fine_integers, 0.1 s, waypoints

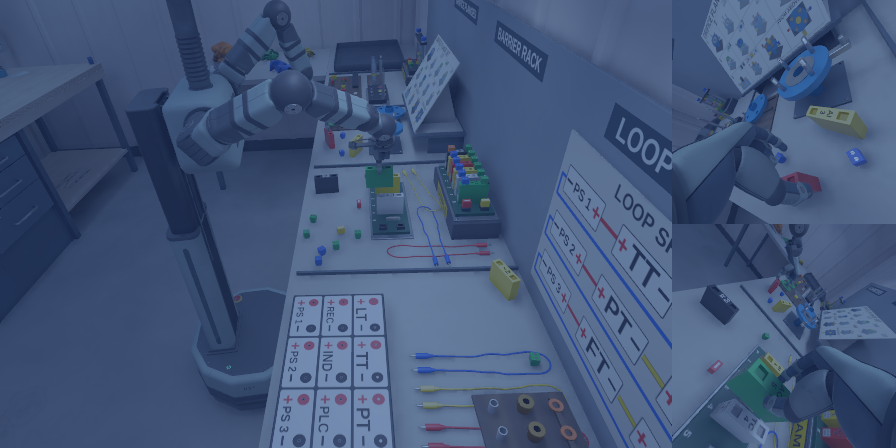R 551 -103 175, 1 0 -100, 21 98 1, 10, tips 12 22 104, 13 52 105, 5 38 52, -8 36 47. L 454 398 111, 0 0 -100, -83 -56 0, 33, tips 13 -8 105, 13 -71 105, 5 -36 63, -8 -34 56. Base. Camera 341 -1212 796, 4 80 -59, 99 -10 -7
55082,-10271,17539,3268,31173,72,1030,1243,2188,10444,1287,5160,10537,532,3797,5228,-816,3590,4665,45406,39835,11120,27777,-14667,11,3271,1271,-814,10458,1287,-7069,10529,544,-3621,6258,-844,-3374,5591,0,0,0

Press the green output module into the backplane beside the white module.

56732,-14667,16565,2450,31260,-65,0,1362,3726,10042,1476,3836,10075,530,3799,5219,-812,3499,4741,45399,39874,11109,27783,-14670,5,3353,1282,-738,10468,1290,-7088,10529,546,-3617,6280,-845,-3355,5493,-3,3,-3
